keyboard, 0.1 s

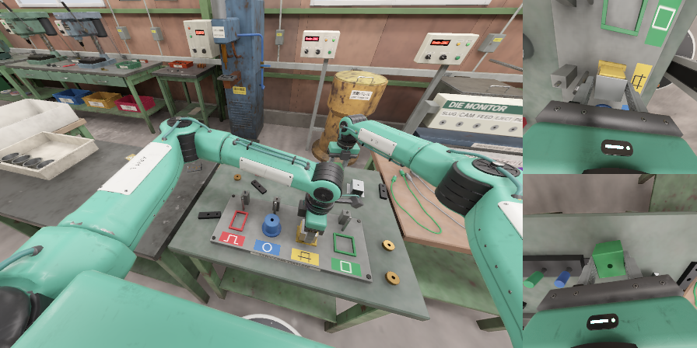R 334 518 587, -1 100 0, 100 1 -8, 48. L 145 490 271, 0 100 0, -24 0 -97, 60. Base. Camera 557, 0 69 73, 100 0 0

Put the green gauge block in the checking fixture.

R> r3 s1 x10 L> r2 z5
